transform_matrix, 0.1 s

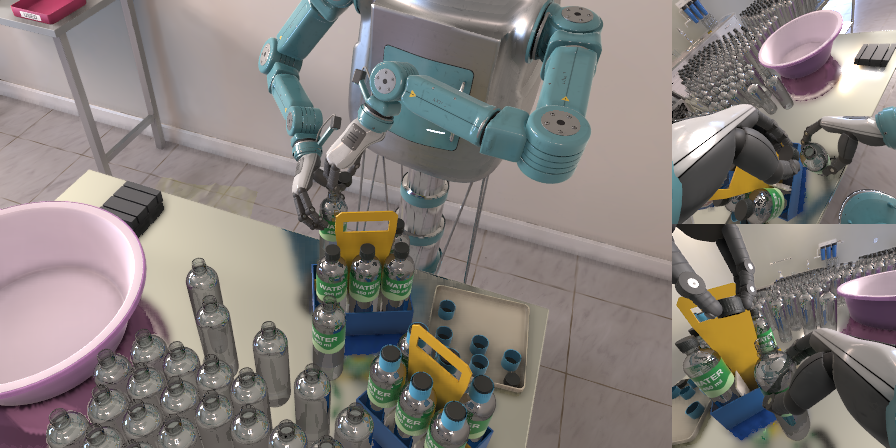R 364 -67 151, 11 81 -58, 99 -14 -1, 51, tips 14 14 124, 21 80 125, 4 81 126. L 367 -39 269, -24 -12 -96, -95 25 20, 20, tips 15 -29 124, 21 -64 125, 3 -64 125. Base. Camera 1123 385 1003, -61 -36 -71, -52 85 2
right matrix: 0.089 0.990 0.108 0.364 0.569 -0.140 0.810 -0.067 0.818 -0.011 -0.576 0.151; gripper: 0.051; thumb: 0.014 0.014 0.124; index: 0.021 0.080 0.125; middle: 0.004 0.081 0.126
left matrix: -0.216 -0.947 -0.237 0.367 -0.961 0.249 -0.118 -0.039 0.170 0.202 -0.964 0.269; gripper: 0.020; thumb: 0.015 -0.029 0.124; index: 0.021 -0.064 0.125; middle: 0.003 -0.064 0.125
base: 0.000 0.000 0.000

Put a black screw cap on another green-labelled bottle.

right matrix: 0.089 0.990 0.108 0.364 0.568 -0.140 0.811 -0.067 0.818 -0.011 -0.575 0.152; gripper: 0.037; thumb: 0.017 0.037 0.120; index: 0.021 0.065 0.123; middle: 0.004 0.072 0.123
left matrix: -0.086 -0.968 -0.234 0.371 -0.982 0.122 -0.141 -0.059 0.165 0.218 -0.962 0.255; gripper: 0.005; thumb: 0.017 -0.048 0.117; index: 0.020 -0.051 0.121; middle: 0.004 -0.056 0.122
